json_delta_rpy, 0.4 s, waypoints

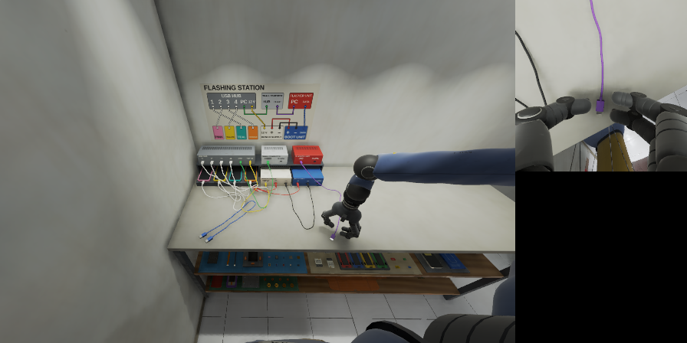R 515 -448 41, 0 -1 -100, -71 -70 0, 29, tips 0 -27 159, 15 25 160, -15 25 160. Base. Camera 139 -21 763, 76 -11 -65, -15 -99 0

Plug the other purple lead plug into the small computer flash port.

{"arm": {"position": {"x": -5.0, "y": 2.6, "z": -31.7}, "rotation": {"roll": 0.0, "pitch": 0.0, "yaw": -0.1}, "grip": 0.11, "thumb": {"thumb_x": 0.0, "thumb_y": 8.8, "thumb_z": -3.1}, "index": {"index_x": 0.0, "index_y": -5.3, "index_z": -2.1}, "middle": {"middle_x": 0.0, "middle_y": -5.3, "middle_z": -2.1}}, "base": {"forward": 0.0, "left": 0.1, "turn_left": 0.0}}
